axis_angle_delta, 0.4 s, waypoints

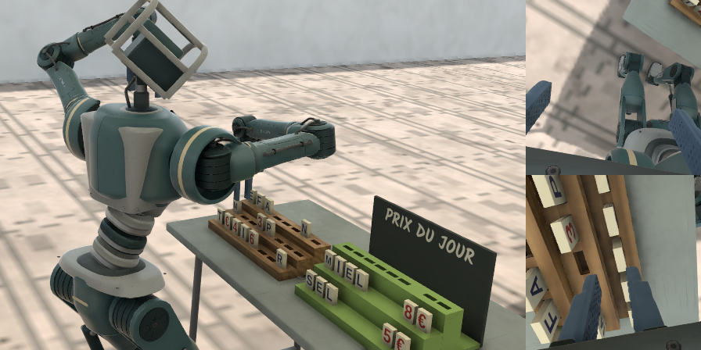R 400 -2 150, -1 1 -100, -95 30 1, 25. L 268 277 434, 1 0 -100, 0 -100 0, 110. Base. Camera -1053 -1325 846, 72 62 -31, 66 -75 4

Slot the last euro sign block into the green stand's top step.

right position: 1.1 5.8 -6.1; rotation: -0.34 -0.82 -0.47 0.5
left position: 0.0 -0.1 0.0; rotation: -0.45 0.89 -0.01 0.6
base: 0.0 0.0 0.0
